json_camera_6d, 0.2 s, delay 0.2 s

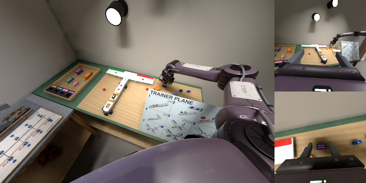R 260 -85 836, 23 16 96, 90 34 -27, 55. L -510 89 351, 66 -53 53, 75 43 -49, 110. Base. Head -20 50. Camera 657, 0 -64 -77
{"right": {"position": [0.260, -0.085, 0.836], "rotation": [0.373, -0.925, 0.065, 0.899, 0.343, -0.273], "gripper": 0.055}, "left": {"position": [-0.510, 0.089, 0.351], "rotation": [-0.032, -0.725, -0.688, 0.754, 0.435, -0.492], "gripper": 0.110}, "base": [0.000, 0.000, 0.000], "head": [-0.356, 0.879]}

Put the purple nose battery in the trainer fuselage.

{"right": {"position": [0.261, -0.084, 0.838], "rotation": [0.381, -0.923, 0.051, 0.891, 0.352, -0.287], "gripper": 0.055}, "left": {"position": [-0.510, 0.090, 0.351], "rotation": [-0.032, -0.724, -0.689, 0.754, 0.435, -0.493], "gripper": 0.110}, "base": [0.000, 0.000, 0.000], "head": [-0.355, 0.879]}
